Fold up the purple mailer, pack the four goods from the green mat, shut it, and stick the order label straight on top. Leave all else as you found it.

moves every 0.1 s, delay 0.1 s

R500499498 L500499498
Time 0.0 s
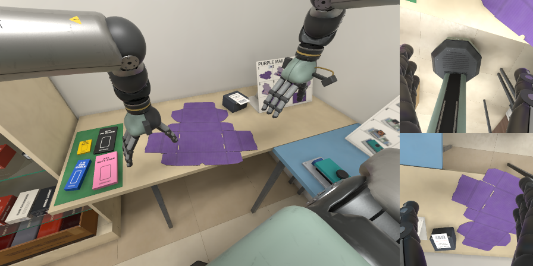C543 R574573366500600499413500451126t500425645i523574647m500574647r477574647e602489296 L463591334500600499587500550126t500576645i523426647m500426647r477426647e419504275 E470544

B501496497
B502486488
L501500500 B504472477
B506461469
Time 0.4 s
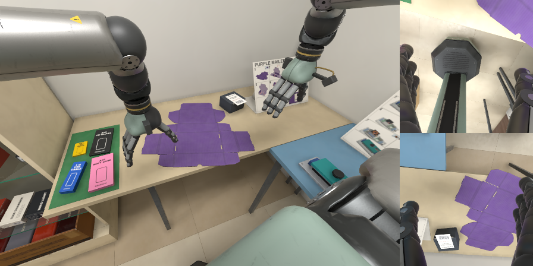C543 R574572366501600499413500451126t500425645i523574647m500574647r477574647e601489297 L464591335501600500587499550126t500576645i523426647m500426647r477426647e419504274 E470544

B508453463
B508450460
B507451460
B506458466
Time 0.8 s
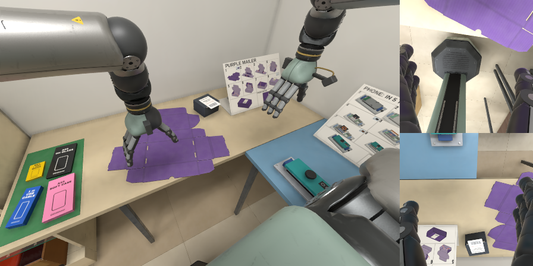C544 R574573365500600499413499451126t500425645i523574647m500574647r477574647e602489295 L463591334500600499587500550126t500576645i523426647m500426647r477426647e419504274 E470544

B505469474
B502483485
hold
hold
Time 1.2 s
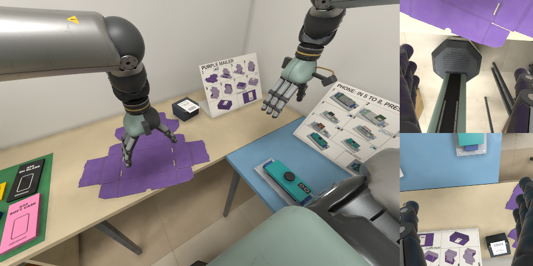C544 R573573365500600499413499451126t500425645i523574647m500574647r477574647e601489295 L462591333500600499587500550126t500576645i523426647m500426647r477426647e417504273 E470544

hold
hold
R504502502
hold
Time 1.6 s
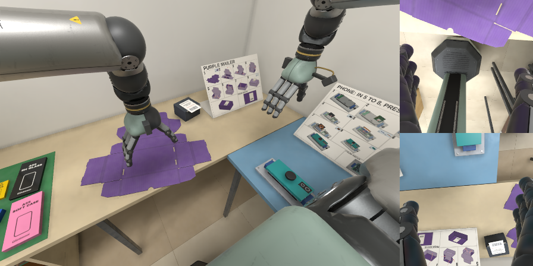C543 R574573366500600499413500451126t500425645i523574647m500574647r477574647e602489296 L463591334500600499587500550126t500576645i523426647m500426647r477426647e420504275 E470544

hold
hold
hold
hold
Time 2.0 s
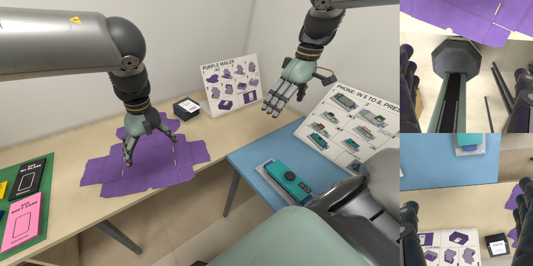C543 R574572366500600499413500451126t500425645i523574647m500574647r477574647e602489296 L463591334500600499587500550126t500576645i523426647m500426647r477426647e420504275 E470544

E507501
E529506
E560513
E587519
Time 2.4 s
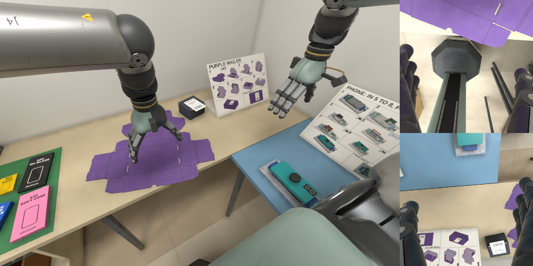C545 R593572354500600499406500465126t500425645i523574647m500574647r477574647e610489281 L479590339500600499593500536126t500576645i523426647m500426647r477426647e427504287 E479546

E599521
E588518
E558512
hold
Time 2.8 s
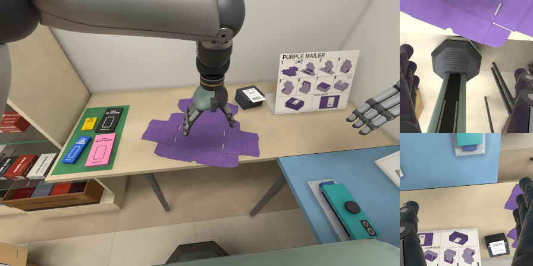C549 R627571318500600499400500497126t500425645i523574647m500574647r477574647e620488243 L514589341500600499600500504126t500576645i523426647m500426647r477426647e448503309 E498549

hold
hold
hold
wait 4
R501499498501501500500
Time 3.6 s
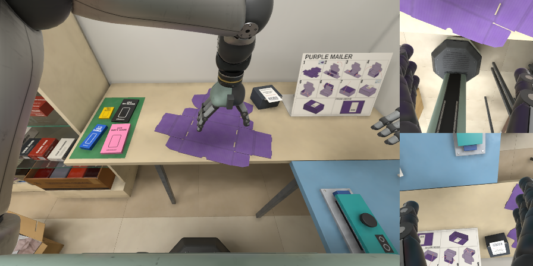C550 R630571314500600499400500501126t500425645i523574647m500574647r477574647e620487239 L518589341500600499600500500126t500576645i523426647m500426647r477426647e451502311 E500550

R503500497502502501500
R504501496502503502500
R505502496503504503500
R507503496504505503500
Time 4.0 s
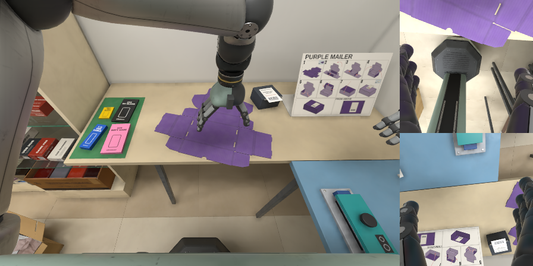C550 R632571313497600502400497504126t500425645i523574647m500574647r477574647e623490236 L518589341500600499600500500126t500576645i523426647m500426647r477426647e451502311 E500550

R508504495505506504500
R508506495505506505500
R508508496505507506500
R507511497505507506500
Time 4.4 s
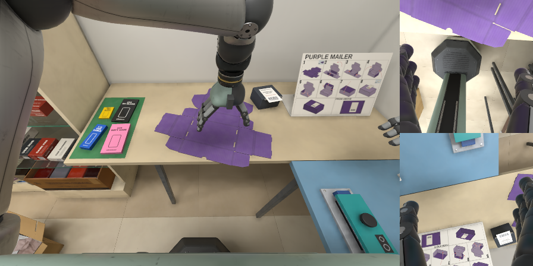C550 R635574312491599509401490513126t500425645i523574647m500574647r477574647e628497229 L518589341500600499600500500126t500576645i523426647m500426647r477426647e451502311 E500550

R505513499506507507500e517527487
R503514501506507508500e518531488
R500516503506507508500e517533490
R497518506506507509500e516534493
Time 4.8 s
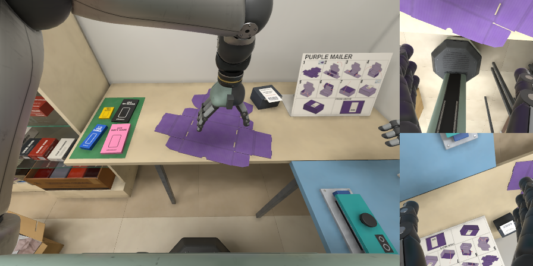C550 R637580312481596519405477522126t500425645i523574647m500574647r477574647e635510223 L518589341500600499600500500126t500576645i523426647m500426647r477426647e451503311 E500550

R493520510506505509500e516536498
R489521514505504509500e515537503
R484523517504503510500e514538508
R479524521504501510500e513539513
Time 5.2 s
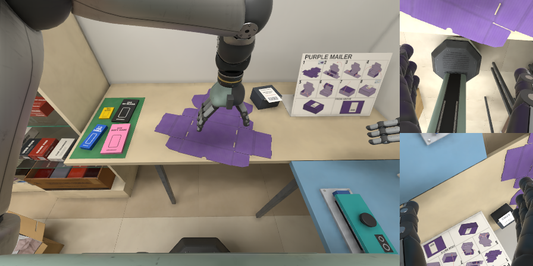C550 R634590318470591529411462527126t500425645i523574647m500574647r477574647e641526224 L518589341500600499600500500126t500576645i523426647m500426647r477426647e451502311 E500550

R473524525504500510500e511539519
R467524527503498509500e509537524
R462522529502496508500e507533530
R459518530502495506500e504528534
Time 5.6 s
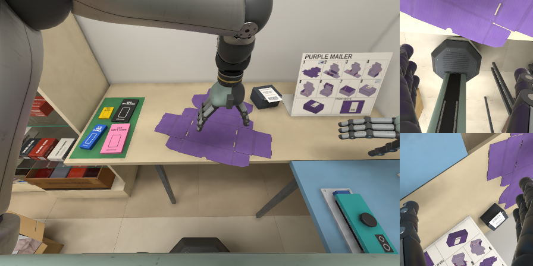C550 R621600330456584532418448523126t500425645i523574647m500574647r477574647e645541233 L518589341500600499600500500126t500576645i523426647m500426647r477426647e451502311 E500550

R456515530502494505500e501523537
R452512530502493504500
R453508529501493502500e496514539
R455505526501493500500e495508540
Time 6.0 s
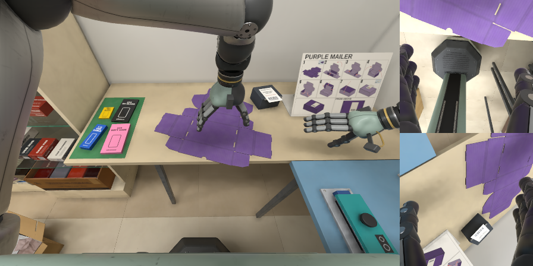C550 R602607343447580529420442514126t500425645i523574647m500574647r477574647e645550249 L518589341500600499600500500126t500576645i523426647m500426647r477426647e451502311 E500550

R456501525502493499500e492502538
R459499521502493498500e492497536
R463497519502493496500e490492535
R467496517502494495500e489491533
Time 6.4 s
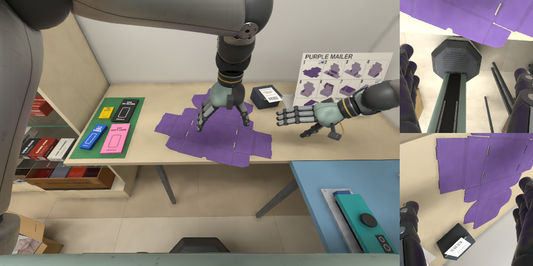C550 R583608354446581524417444504126t500425645i523574647m500574647r477574647e641549265 L518589341500600499600500500126t500576645i523426647m500426647r477426647e451503311 E500550

R472495515502495495500e489491529
R475495512502495495500e490489525
R480495511503496495500e490486520
R483494509503496494500e489486519
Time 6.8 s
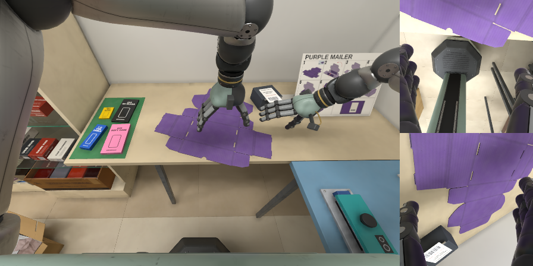C550 R571607361451584523413451495126t500425645i523574647m500574647r477574647e637543276 L518589341500600499600500500126t500576645i523426647m500426647r477426647e451502311 E500550

R486494507502497495500e489487517
R489495506501498496500e492489513
R492496505502498496500e493490510
R494496503
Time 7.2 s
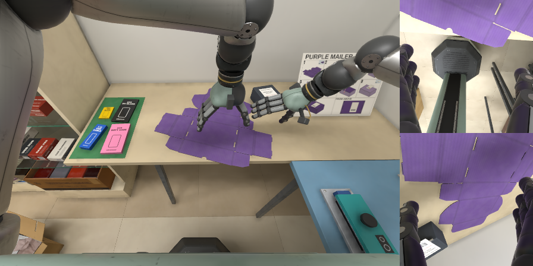C550 R567605364456587523410457490126t500425645i523574647m500574647r477574647e633538281 L519589341500600499600500500126t500576645i523426647m500426647r477426647e451502311 E500550

R496497501501500498500
R498498499500500499500
hold
R499499499
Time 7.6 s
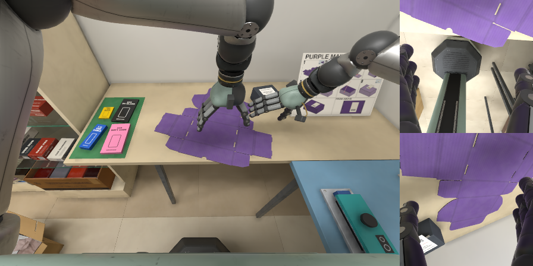C550 R566604365458588523409459489126t500425645i523574647m500574647r477574647e633537282 L519589341500600499600500500126t500576645i523426647m500426647r477426647e451502311 E500550

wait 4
R498498498
hold
hold
hold
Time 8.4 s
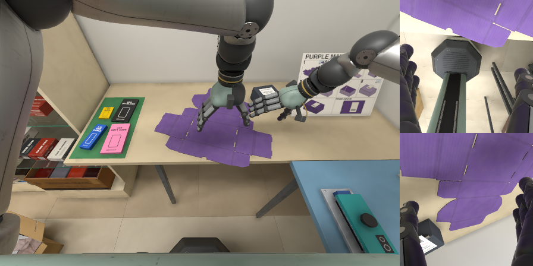C550 R566604365458588523409459489126t500425645i523574647m500574647r477574647e633537282 L519589341500600499600500500126t500576645i523426647m500426647r477426647e451502311 E500550

R498512511t500503500i500497500m500497500r500497500 L493504512501483499500e498499500
R496525523t500507500i500493500m500493500r500493500 L487508526503465497500e495499500
R495533528t500510500i500490500m500490500r500490500 L484509533503458497500e493505504
R495532528t500511500i500490500m500490500r500490500 L485509533503458497500
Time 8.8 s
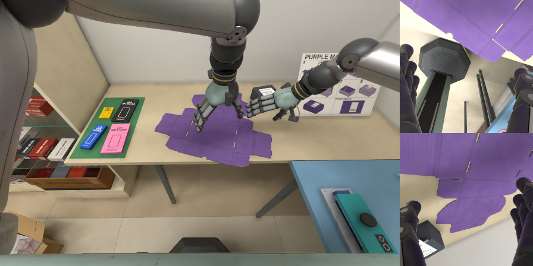C550 R565614373457588523409459489118t500431645i523567647m500567647r477567647e628540290 L514592350502600502591497541126t500576645i523426647m500426647r477426647e449503311 E500550

R496530527t500509500i500490500m500490500r500490500 L486509530504460497500
R497528524t500507500i500490500m500490500r500490500 L486509529504460497500
R497517514t500506499i500489499m500489499r500489499 L486510530503459496500e497517509
R498505504502500499500t500506499i500489499m500489499r500489499 L485511530502460495500e498512506
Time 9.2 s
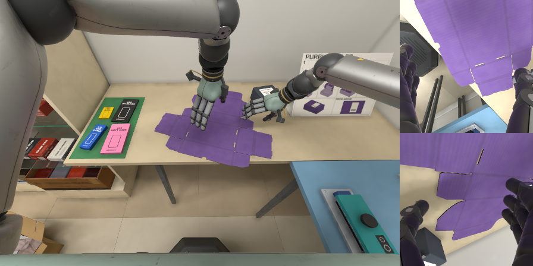C550 R563625383457588523410459489096t500440646i523554647m500554647r477554647e622544297 L509597364503600508550491586126t500576645i523426647m500426647r477426647e446510315 E500550

Rt500507500i500489500m500489500r500489500 L485511529501461493500e495514507
Rt500508499i500495500m500495500r500495500 L486511530500461490500
R499498499500500500500t500509499i500495500m500495500r500495500 L485513530498462488500
Rt500509500 L484515532497461485500
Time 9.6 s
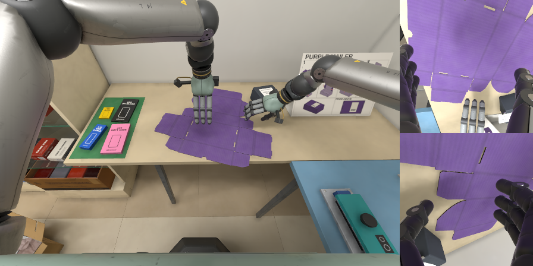C550 R563625383458588524409460489079t500448645i523545646m500545646r477545646e622544298 L503603378511599511491490599126t500576645i523426647m500426647r477426647e441518319 E500550

Rt500501500i500497500m500497500r500497500 L485516531497464483500
Rt500509500i500493500m500493500r500493500 L484517530497465482500
Rt500501500i500500501m500500501r500500501 L484517529497465480500
Rt500503500i500501500m500501500r500501500 L485518529497466478500
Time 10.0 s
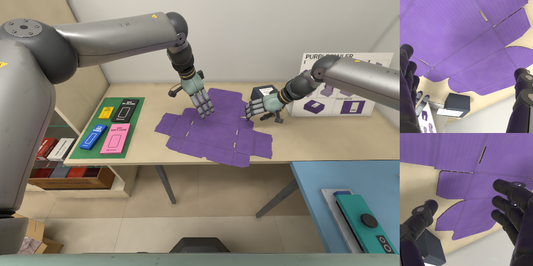C550 R564625383458588524409460489068t500455645i523540647m500540647r477540647e622544297 L497610392529594517440505580126t500576645i523426647m500426647r477426647e429532322 E500550

Rt500501500 L485519530497466478500
L485519530497465477500
L485518529498465477500
L486517527498468479500e480534495
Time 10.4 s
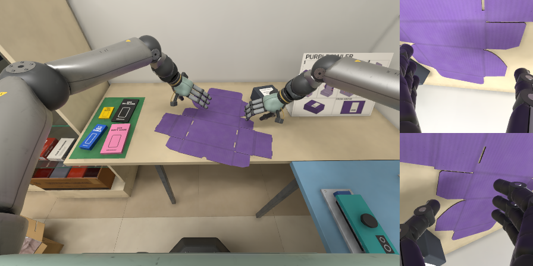C550 R564625383458588524409460489070t500455645i523543646m500543646r477543646e623544297 L491619406546583533414533538126t500576645i523426647m500426647r477426647e415549321 E500550

L491510516499480487500e490520496
L498501504500494495500
hold
hold
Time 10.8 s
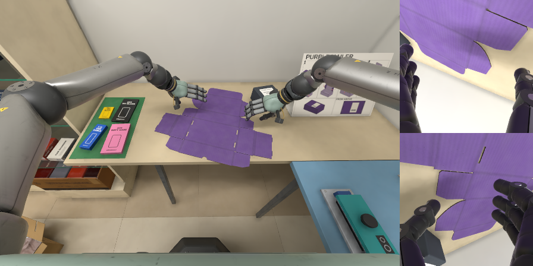C550 R564625383458588524409460489070t500455645i523543646m500543646r477543646e623544297 L489622410549578540413544522126t500576645i523426647m500426647r477426647e412554320 E500550

hold
hold
L500499498
L500499497
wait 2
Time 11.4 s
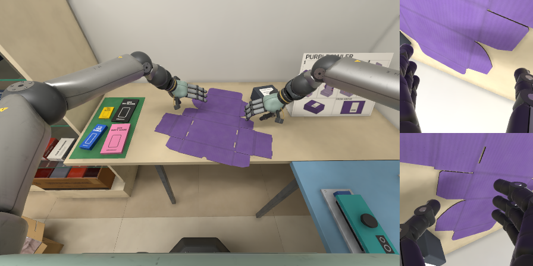C550 R564625383458588524409460489070t500455645i523543646m500543646r477543646e623544297 L489622410549578540413543522126t500576645i523426647m500426647r477426647e412554320 E500550

hold
R498509498 L499508497
R497519497 L498518495499500501500
R496523496 L497523494498499501500
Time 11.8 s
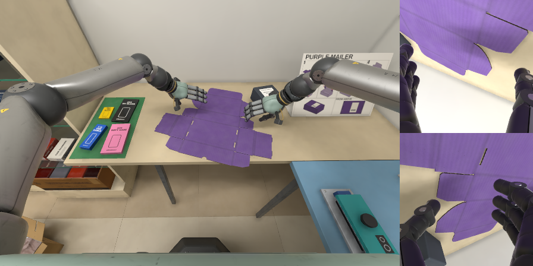C550 R563629383458588524409460489070t500455645i523543646m500543646r477543646e622546298 L489626409548578539412543522126t500576645i523426647m500426647r477426647e412556320 E500550

R497521496 L497520495498499500500
R497516496e498507504 L497516495498500500500
R498511497e497502504 L499511496
R498509498 L500509497
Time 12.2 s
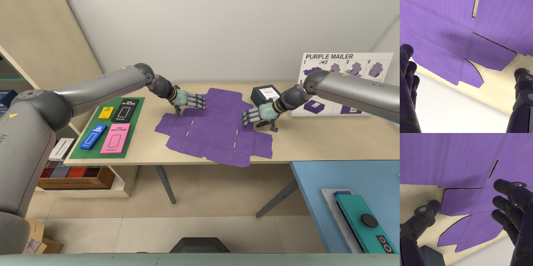C550 R562637381458588524409460489070t500455645i523543646m500543646r477543646e622549298 L488633407548579537412543521126t500576645i523426647m500426647r477426647e412560319 E500550

R498508497 L499508497
R497507494 L498505494
R496507491499500501500 L497505491
R495507490 L496505489498500500500
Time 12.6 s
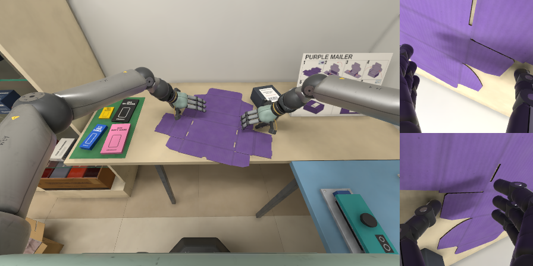C550 R562638381458587525409460488068t500457644i523543646m500543646r477543646e622550298 L488635406548579538412542521126t500575645i523426647m500426647r477426647e411561319 E500550

R495506489t500497501 L494505487496499501500
R494506488 L492505485493499501500
R492506488t500496501 L490505482491498501500
R490506487t500495501 L488505476489498501500t500502499
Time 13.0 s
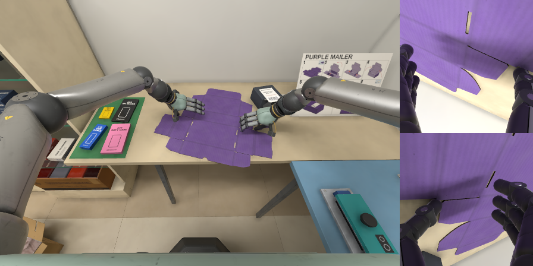C550 R559638377459588525409460488068t500457645i523543646m500543646r477543646e623550297 L484635400544584532410541517126t500574646i523426647m500426647r477426647e409559319 E500550

R488506485 L486505471489498501500
R487507484t500495501 L483505468492499501500t500503499
R486507483 L481505464494499500500e474499487
R485507482 L481505461
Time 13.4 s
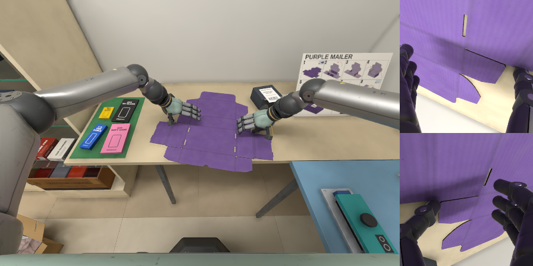C550 R554638372459588525409461488070t500455645i523543646m500543646r477543646e624550296 L478636386541588525409539512126t500575645i523426647m500426647r477426647e401558315 E500550

R485507482 L482505459
R485508482 L483505460t500502499
R486508483 L483505462
R487508484t500497500 L485505465
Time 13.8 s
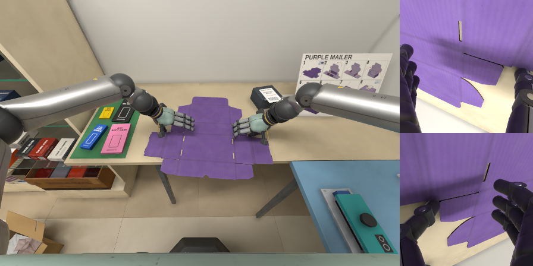C550 R549638368459588525409461488070t500455645i523543646m500543646r477543646e625551295 L472636373541588525409539512126t500576645i523426647m500426647r477426647e388559307 E500550

R488508485 L487505469
R490508488 L490505475
R492508490 L492505481
R495507493 L495505486
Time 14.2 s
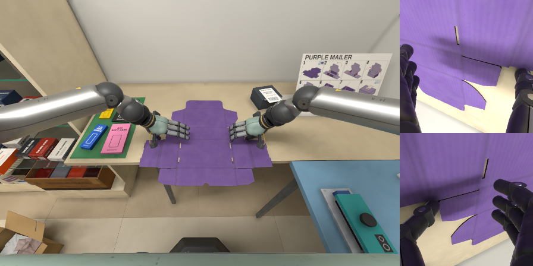C550 R546638364459588525409461488071t500455645i523543646m500543646r477543646e625551295 L468636363541588525409539512126t500576645i523426647m500426647r477426647e381559301 E500550

R496506495t500498501 L497504491t500501499
R497500497 L498499496
R497492498 L498492501e499494500
R494485494 L497484507499499495500
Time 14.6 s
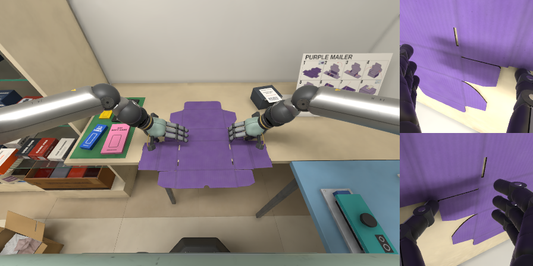C550 R545637363459588524409460489072t500453645i523543646m500543646r477543646e625550295 L468634361542588524409540512126t500577644i523426647m500426647r477426647e380558299 E500550

R489480486t500502500 L495479511500500491500t500499500
R480482471e502491497 L491481515500500483500t500499501
R473486459499500499500 L487485519500500477500e484511479
R471491455497501497500 L484487522500500473500e487511481
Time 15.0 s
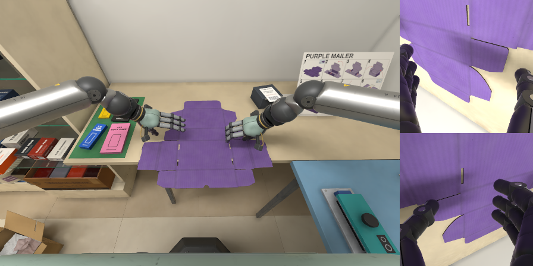C550 R537629352458588523409460489071t500454645i523543646m500543646r477543646e626546294 L464626368560576524421560511126t500576644i523426647m500426647r477426647e374559293 E500550

R470495456495501495500 L484487524501499473500e492514486
R471502454492500493500 L485490524501499473500
R471504454491500490500 L486489524501500473500
R471507453489501488500 L486489523501500472500
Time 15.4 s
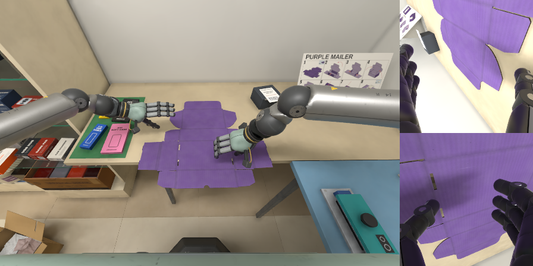C550 R524629332468594515405469494071t500454645i523543646m500543646r477543646e616543303 L458620379585546525450586511126t500576645i523426647m500426647r477426647e373566289 E500550

R473508457489501488500 L487490521500499474500
R483505473493501493500 L492494512500499484500
R495501490
R502499497499500500500
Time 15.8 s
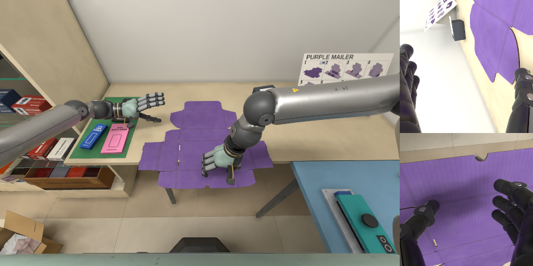C550 R518632320479598505402479498071t500454645i523543646m500543646r477543646e604541313 L455617385594524525473596511126t500576645i523426647m500426647r477426647e377573289 E500550

hold
hold
hold
R500500500
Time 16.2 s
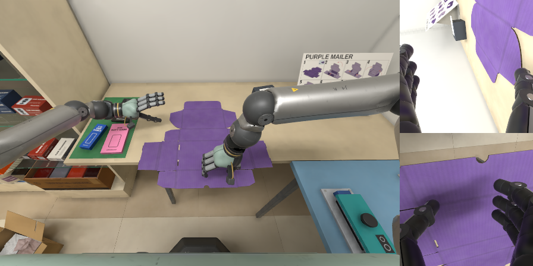C550 R517632320479598505402479498071t500454645i523543646m500543646r477543646e603541313 L455617385594524526473596511126t500576645i523426647m500426647r477426647e376573289 E500550

hold
L502499499
hold
hold
